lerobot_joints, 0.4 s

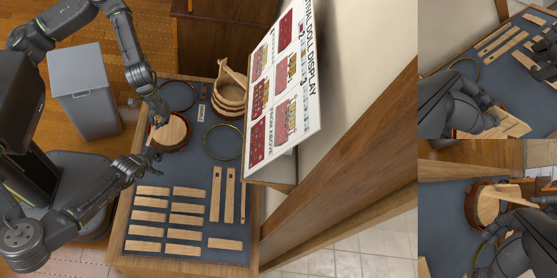R joints 110 43 -118 109 101 -31 -61, 537 -80 160, 60 1 -80, -27 94 -19, 42, tips 13 12 105, 20 67 106, 5 66 105, -8 34 56, -18 33 50. L joints 120 33 -119 108 94 -52 74, 505 55 198, -27 -23 -94, -96 9 26, 2, tips 13 -31 105, 21 -45 106, 5 -47 105, -9 -35 47, -18 -35 43. Torso joints 620. Base. Camera 669 -495 1183, 2 46 -89, 99 8 6
{"right_j1.pos": 110.2, "right_j2.pos": 42.8, "right_j3.pos": -117.8, "right_j4.pos": 108.6, "right_j5.pos": 100.7, "right_j6.pos": -31.2, "right_j7.pos": -61.2, "right_grip.pos": 52, "right_thumb_x.pos": 13.0, "right_thumb_y.pos": 12.3, "right_thumb_z.pos": 104.6, "right_index_x.pos": 20.4, "right_index_y.pos": 66.7, "right_index_z.pos": 105.6, "right_middle_x.pos": 5.4, "right_middle_y.pos": 66.1, "right_middle_z.pos": 105.3, "right_ring_x.pos": -8.0, "right_ring_y.pos": 34.1, "right_ring_z.pos": 55.7, "right_little_x.pos": -18.0, "right_little_y.pos": 32.5, "right_little_z.pos": 49.7, "left_j1.pos": 119.7, "left_j2.pos": 33.5, "left_j3.pos": -118.6, "left_j4.pos": 107.5, "left_j5.pos": 94.0, "left_j6.pos": -52.0, "left_j7.pos": 73.9, "left_grip.pos": 3, "left_thumb_x.pos": 12.6, "left_thumb_y.pos": -30.7, "left_thumb_z.pos": 105.2, "left_index_x.pos": 21.1, "left_index_y.pos": -44.8, "left_index_z.pos": 106.2, "left_middle_x.pos": 5.3, "left_middle_y.pos": -46.6, "left_middle_z.pos": 105.0, "left_ring_x.pos": -8.7, "left_ring_y.pos": -35.5, "left_ring_z.pos": 47.2, "left_little_x.pos": -18.3, "left_little_y.pos": -35.2, "left_little_z.pos": 42.9, "t1.pos": 619.6, "forward.pos": 0.0, "left.pos": 0.0, "turn_left.pos": 0.0}

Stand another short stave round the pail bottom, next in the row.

{"right_j1.pos": 94.1, "right_j2.pos": 32.5, "right_j3.pos": -108.2, "right_j4.pos": 71.5, "right_j5.pos": 128.6, "right_j6.pos": -48.6, "right_j7.pos": -74.4, "right_grip.pos": 52, "right_thumb_x.pos": 13.1, "right_thumb_y.pos": 12.5, "right_thumb_z.pos": 104.6, "right_index_x.pos": 20.4, "right_index_y.pos": 66.4, "right_index_z.pos": 105.6, "right_middle_x.pos": 5.4, "right_middle_y.pos": 66.1, "right_middle_z.pos": 105.2, "right_ring_x.pos": -8.0, "right_ring_y.pos": 34.2, "right_ring_z.pos": 55.8, "right_little_x.pos": -17.5, "right_little_y.pos": 32.2, "right_little_z.pos": 49.2, "left_j1.pos": 126.8, "left_j2.pos": 49.3, "left_j3.pos": -125.9, "left_j4.pos": 131.0, "left_j5.pos": 68.8, "left_j6.pos": -50.9, "left_j7.pos": 69.1, "left_grip.pos": 0, "left_thumb_x.pos": 14.8, "left_thumb_y.pos": -44.9, "left_thumb_z.pos": 100.2, "left_index_x.pos": 18.3, "left_index_y.pos": -37.1, "left_index_z.pos": 103.2, "left_middle_x.pos": 4.8, "left_middle_y.pos": -40.4, "left_middle_z.pos": 102.0, "left_ring_x.pos": -8.9, "left_ring_y.pos": -35.6, "left_ring_z.pos": 47.0, "left_little_x.pos": -18.0, "left_little_y.pos": -35.2, "left_little_z.pos": 42.8, "t1.pos": 619.8, "forward.pos": -0.1, "left.pos": -0.1, "turn_left.pos": 0.0}
